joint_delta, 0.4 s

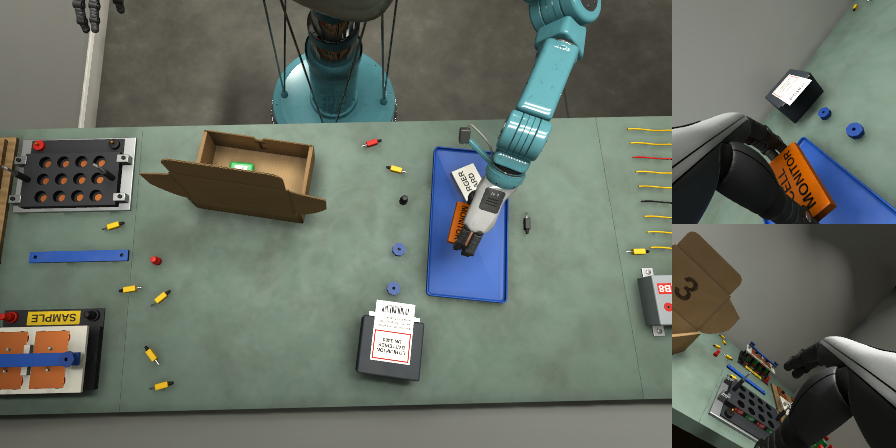R joints -24 41 16 135 46 -32 -2, 413 -291 193, 54 20 -82, 77 28 57, 96, tips 15 -12 123, 21 105 124, 4 107 125. L joints -9 56 19 100 51 -58 11, 428 535 116, 4 1 -100, -98 -20 -4, 82, tips 15 5 125, 21 -92 126, 4 -92 125. Torso joints 354. Base. Camera 746 419 1007, -21 -12 -97, -48 87 0

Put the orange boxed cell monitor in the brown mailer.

Rt500500500i500500500m500500500 L510517456611534471479485t500490502i500504500m500506500
